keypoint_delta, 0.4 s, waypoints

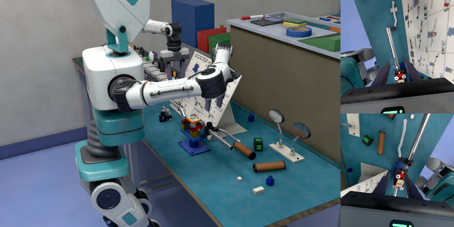R 149 690 1580, -14 97 21, -85 -1 -53, 51. L -2 678 1836, 2 100 -6, 94 0 35, 52. Base. Camera 930, -2 41 91, 100 5 0

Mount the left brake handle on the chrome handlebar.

R499500499502499501501500501 L499499500500501500500501500 B505500574
